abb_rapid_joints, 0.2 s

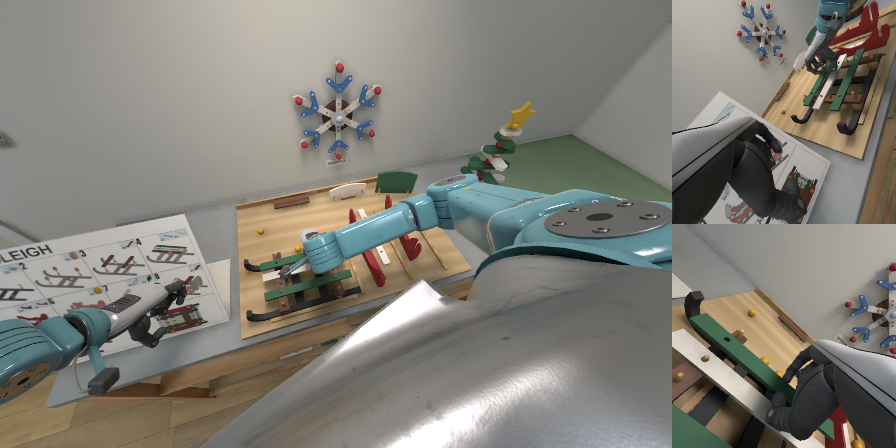R joints 48 40 -86 115 9 -86 100, 409 -173 78, 3 1 -100, 94 -33 3, 9, tips 18 30 106, 18 63 108, 6 45 63. L joints 62 58 -83 123 50 -48 27, 398 157 166, 0 -1 -100, -70 71 0, 27, tips 16 -18 107, 16 -76 108, 6 -43 74. Torso joints 423. Base. Head -35 52. Camera 96 -43 652, 51 -35 -79, -57 -82 0
T_ROB_R: MoveAbsJ [48.0,40.5,-86.3,115.1,9.4,-86.3,100.4], vmax, fine, tool0;
T_ROB_R: g_MoveTo 8.9;
T_ROB_R: Set_thumb [18.2,30.3,106.3];
T_ROB_R: Set_index [18.4,62.9,108.0];
T_ROB_R: Set_middle [6.4,45.5,62.6];
T_ROB_L: MoveAbsJ [61.8,58.1,-83.2,122.6,49.7,-47.7,27.2], vmax, fine, tool0;
T_ROB_L: g_MoveTo 26.9;
T_ROB_L: Set_thumb [16.5,-18.0,106.5];
T_ROB_L: Set_index [16.5,-76.4,107.9];
T_ROB_L: Set_middle [6.1,-43.4,74.0];
Set_torso [422.6];
Set_base [0.0,0.0,0.0];
Set_head [-34.8,52.0];

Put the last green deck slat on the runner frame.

T_ROB_R: MoveAbsJ [47.5,40.3,-86.5,114.2,8.8,-85.6,100.5], vmax, fine, tool0;
T_ROB_R: g_MoveTo 0.0;
T_ROB_R: Set_thumb [18.5,37.6,102.6];
T_ROB_R: Set_index [19.9,55.0,103.8];
T_ROB_R: Set_middle [6.4,45.6,62.7];
T_ROB_L: Set_thumb [16.2,-17.6,107.2];
T_ROB_L: Set_index [15.7,-76.8,107.9];
T_ROB_L: Set_middle [6.1,-43.5,74.1];
Set_base [0.0,0.1,0.0];
